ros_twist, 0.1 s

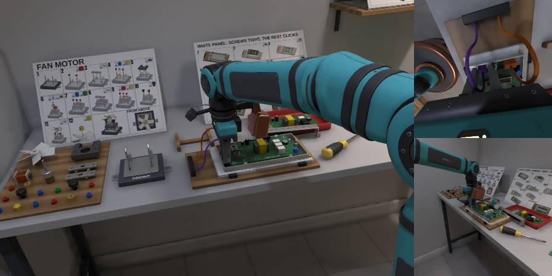R 574 297 56, 0 0 -100, 97 22 0, 23. Camera -210 266 566, 86 9 -50, 5 -100 -8

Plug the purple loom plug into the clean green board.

twist: {linear: {x: -0.003, y: 0.004, z: -0.003}, angular: {x: -0.02, y: -0.01, z: 0.01}}
gripper: {position: 0.000}
